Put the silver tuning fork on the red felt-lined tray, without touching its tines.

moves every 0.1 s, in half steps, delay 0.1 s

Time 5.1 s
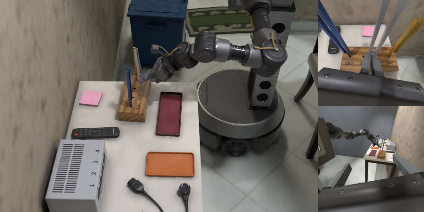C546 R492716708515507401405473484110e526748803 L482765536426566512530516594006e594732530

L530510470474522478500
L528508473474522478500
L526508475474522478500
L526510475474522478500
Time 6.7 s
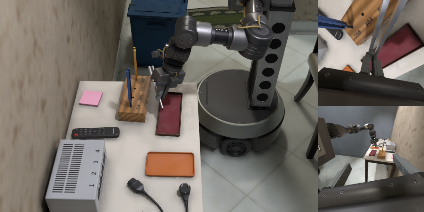C546 R492716708515507401405473483110e526748802 L499772519471595488583531547006e578712528

L504502495492506494500e492492501
Re500498503 L506502495492506494500e494488501
L506504495494506495500e496492502
Re499500502 L506504495493508492500e494488501
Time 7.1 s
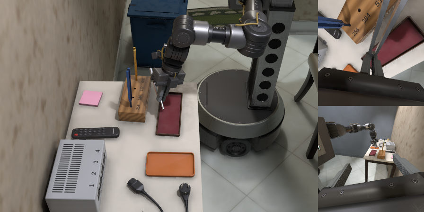C546 R492717708515507401405473484110e527748803 L500773518474595485586530541006e577710528

L506502495492508494500e493494502
L506504495492506494500e493498502
Re499500502 L505502496492506494500e494486501
L505500496493506492500
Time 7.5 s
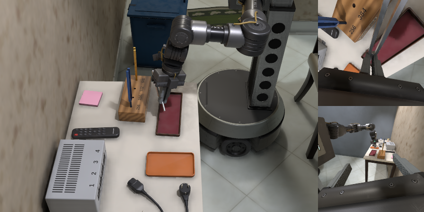C546 R492716708515507401405473484110e527748803 L501773517477595481589529536006e576709528

Re500500503 L508504496492508491500e493482502
L506506495492508491500e492486504
L505504494490510493500e490484503
Re500502500 L509504492486514489500e488478503
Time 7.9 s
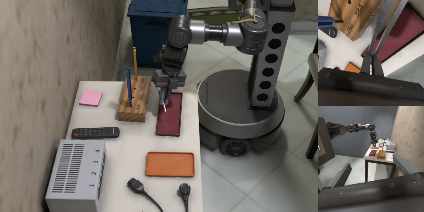C546 R492716708515507401405473484110e527748803 L502774516480595477591526531006e575707529

L511508488484516485500e484466505
L512508487482516484500e478446509
L511510488479518482500e469432514
L514514488476520482500e463428519
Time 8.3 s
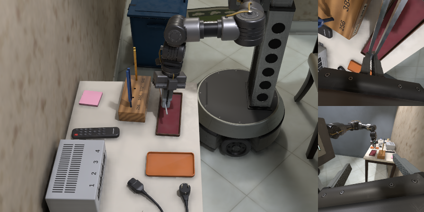C546 R492716708515507401405473484110e527748803 L505776513488593466597519517006e570697530

L514516488476522479500e450428527
L515516486476522479500e444436531
L511518488477520480500e444460528
L509518492479518482500
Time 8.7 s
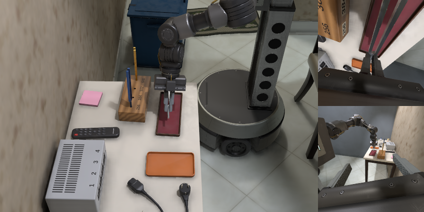C546 R492716708515507401405473484110e527748803 L507780511495587452600506500006e559684536

L504514498485514486500
L503508500489510492500
hold
L500500500498502499500
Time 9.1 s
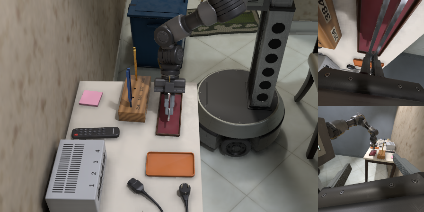C546 R492717708515507401405473484110e527748803 L508782510497583445600498493006e554684539

hold
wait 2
L502510504
L500524507
L500536507
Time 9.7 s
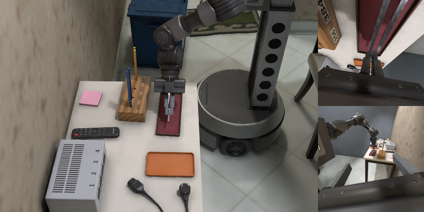C546 R492716708515507401405473484110e527748803 L508784511497583445600498492006e552685539

L498540506
L500532503
L499520502
L499508502
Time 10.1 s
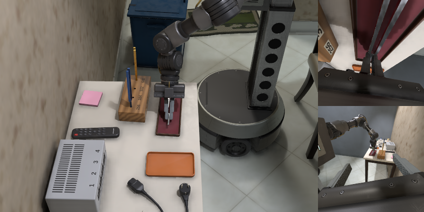C546 R492717708515507401405473484110e527748803 L508791511498583444600498492006e549688539

hold
hold
L502500501500498500520
hold
L500500500500500500500
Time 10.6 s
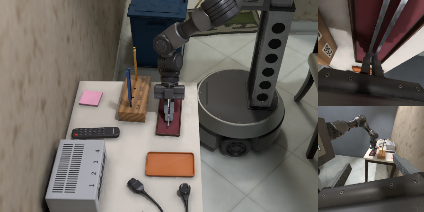C546 R492716708515507401405473484110e527748803 L508792512498583445600498493006e548688539

hold
hold
hold
L500496500
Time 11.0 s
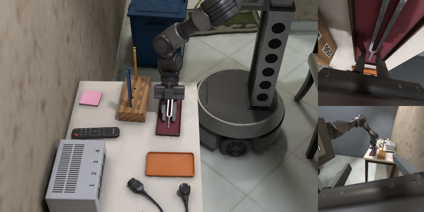C546 R492716708515507401405473484110e527748803 L507792511498583445600498493026e548688539

L502482501
L502464504500500500514
L500436513
L500416520500500500536
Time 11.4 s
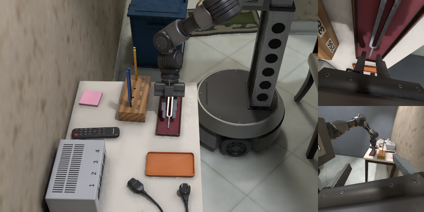C546 R492716708515507401405473483110e527748803 L508785512497583445600498493029e551684539

L501408528e517436518
L503414532500500500527e508426529
L503434530e501440528
L502456521e501462518
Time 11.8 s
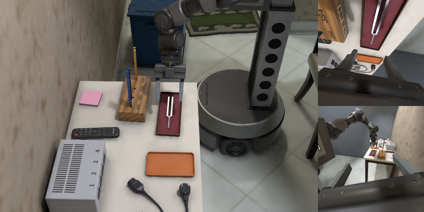C546 R492716708515507401405473483110e527748803 L508768518496583445600499492070e554671544

R500500500 L502480511e498486509
Le498496503
hold
hold
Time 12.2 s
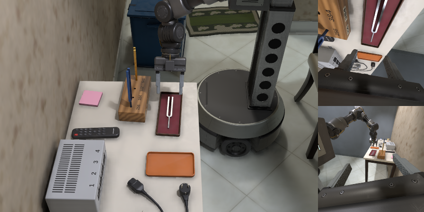C546 R492716708515507401405473483110e527748803 L508766520497583445600499493070e554669545

hold
hold
hold
hold
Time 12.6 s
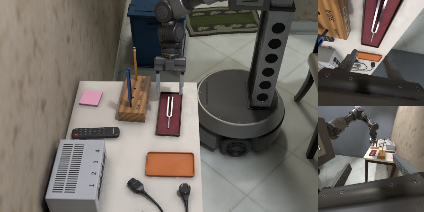C546 R492716708515507401405473484110e527748803 L508766520497583445600499493070e554669545

hold
hold
hold
hold
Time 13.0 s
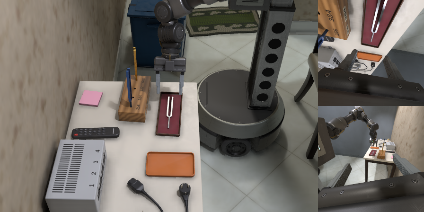C546 R492716708515507401405473484110e527748803 L508766520497583445600499493070e554669545

done
